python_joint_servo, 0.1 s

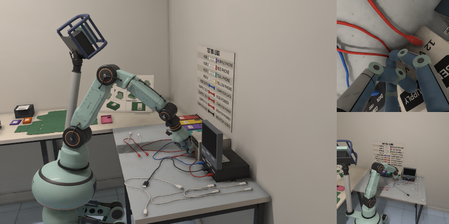R joints 25 13 103 29 33 -46, 529 -188 28, 41 1 -91, 91 2 41, 10, tips 0 28 100, 6 -1 144, -6 -1 144. Torso joints 74. Base. Camera 90 -1595 710, 22 93 -30, 97 -24 -2
arm.servo_j([0.435, 0.226, 1.790, 0.504, 0.577, -0.803])
arm.gripper.move(0.010)
arm.move_thumb(0.000, 0.028, 0.100)
arm.move_index(0.006, -0.001, 0.144)
arm.move_middle(-0.006, -0.001, 0.144)
torso.move(0.074)
base.move(0.000, 0.000, 0.000)

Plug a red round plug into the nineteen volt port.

arm.servo_j([0.433, 0.227, 1.788, 0.501, 0.577, -0.799])
arm.gripper.move(0.016)
arm.move_thumb(0.000, 0.029, 0.101)
arm.move_index(-0.005, 0.009, 0.141)
arm.move_middle(0.007, 0.008, 0.141)
